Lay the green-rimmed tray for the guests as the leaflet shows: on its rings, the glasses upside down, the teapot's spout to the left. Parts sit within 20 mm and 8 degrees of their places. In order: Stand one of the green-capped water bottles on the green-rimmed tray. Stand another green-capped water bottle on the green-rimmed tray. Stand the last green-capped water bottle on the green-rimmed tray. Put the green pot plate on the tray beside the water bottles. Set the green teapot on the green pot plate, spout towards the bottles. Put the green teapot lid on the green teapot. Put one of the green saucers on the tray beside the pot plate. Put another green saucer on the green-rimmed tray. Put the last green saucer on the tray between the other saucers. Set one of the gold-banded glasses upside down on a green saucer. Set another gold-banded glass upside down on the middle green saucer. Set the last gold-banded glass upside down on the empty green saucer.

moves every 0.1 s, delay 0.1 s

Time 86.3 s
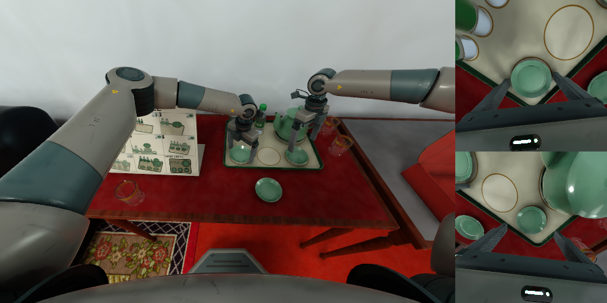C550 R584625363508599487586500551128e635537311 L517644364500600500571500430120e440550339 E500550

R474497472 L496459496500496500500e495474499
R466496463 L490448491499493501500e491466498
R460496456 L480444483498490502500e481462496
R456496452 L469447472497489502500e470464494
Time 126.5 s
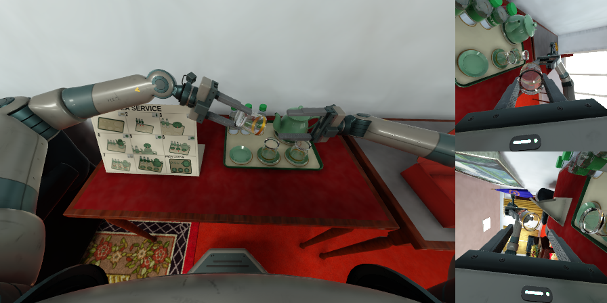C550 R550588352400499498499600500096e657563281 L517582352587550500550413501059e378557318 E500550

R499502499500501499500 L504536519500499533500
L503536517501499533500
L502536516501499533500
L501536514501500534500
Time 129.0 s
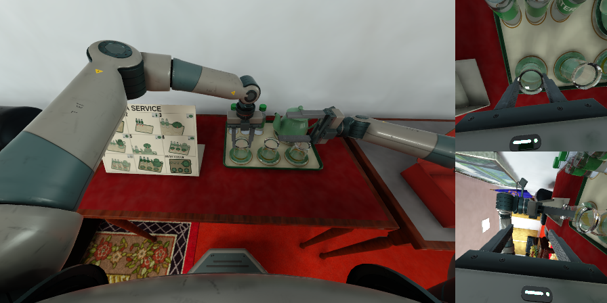C550 R550589352400500499500600500096e657564281 L517629364500600500600500501059e439536338 E500550

hold
hold
L499498499
L499490499
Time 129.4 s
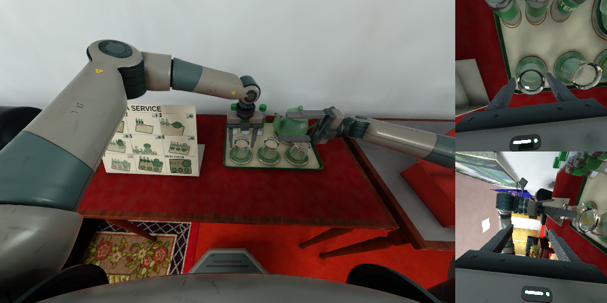C550 R550589352400500499500600500096e657564281 L517629364500600500600500501084e440536338 E500550

L499479499
L499465498
L499455495
L499448487
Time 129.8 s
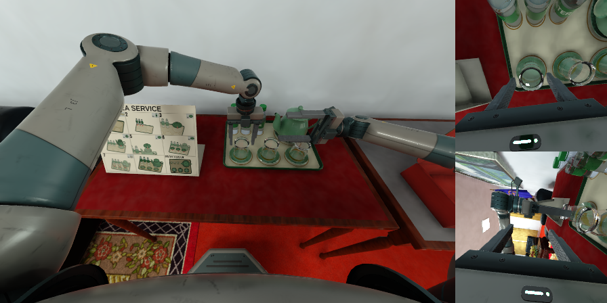C550 R550589352400500499500600500096e657564281 L517622364500600500600500501084e439533338 E500550

L499446478
L499447470
L499452467
L499460468
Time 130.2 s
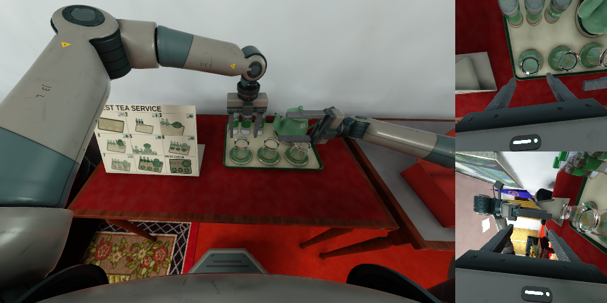C550 R550589352400500499500600500096e657564281 L517603357500600500600500501084e436520335 E500550

L498469473
L499481482
L499490490
hold
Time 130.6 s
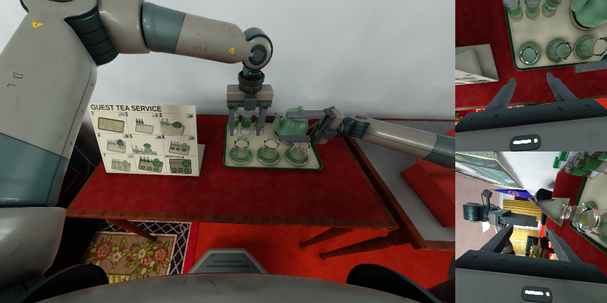C550 R550589352400500499500600500096e657564281 L517596350500600500600500501084e434515333 E500550

hold
hold
hold
hold
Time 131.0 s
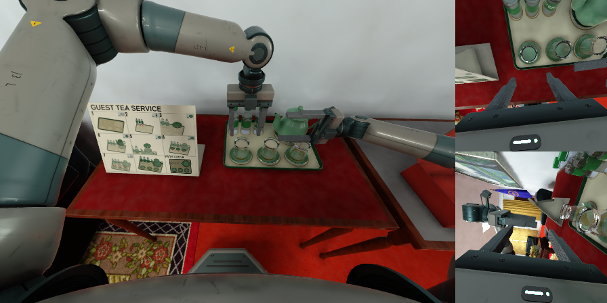C550 R550589352400500499500600500096e657564281 L517595350500600500600500501084e435514333 E500550

L498499499
hold
hold
hold
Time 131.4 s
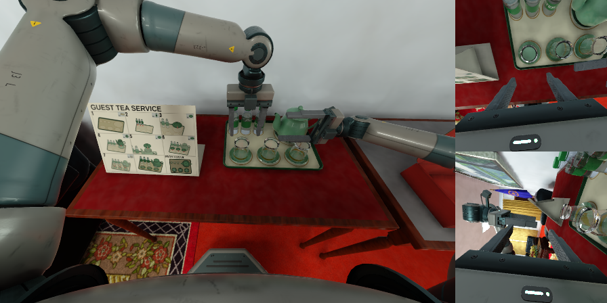C550 R550589352400500499500600500096e657564281 L517595350500600500600500501084e434514333 E500550

done
